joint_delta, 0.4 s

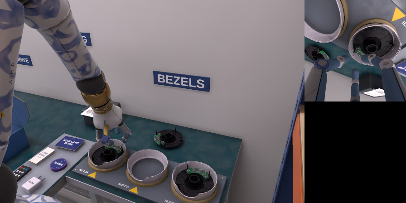R joints 54 17 31 132 -33 15 -57, 429 -178 85, 30 -13 -94, 48 88 3, 33, tips 0 -25 147, 21 12 147, -22 12 147. Torso joints 500. Base. Camera -236 -281 557, 88 -3 -47, -6 -100 -6

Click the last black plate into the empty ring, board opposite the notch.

R179506099522421301721501t500500500i500500500m500500500 B500500500
